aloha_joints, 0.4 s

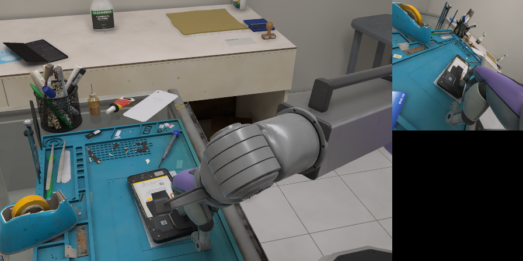R joints -27 100 236 -37 -110 101, 710 212 18, 1 -1 -100, 11 -99 1, 22, tips 16 20 106, 16 76 105, 7 36 86, -9 31 77, -18 32 69. Torso joints 544. Camera 828 688 504, -22 -82 -54, -97 25 1
[-0.472, 1.745, 0.236, -0.653, -1.916, 1.759, 0.23, 0.016, 0.020, 0.106, 0.016, 0.076, 0.105, 0.007, 0.036, 0.086, -0.009, 0.031, 0.077, -0.018, 0.032, 0.069, 0.544]

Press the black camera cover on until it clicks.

[-0.476, 1.739, 0.237, -0.650, -1.918, 1.763, 0.23, 0.016, 0.019, 0.105, 0.016, 0.076, 0.105, 0.007, 0.036, 0.086, -0.008, 0.031, 0.078, -0.018, 0.033, 0.071, 0.544]
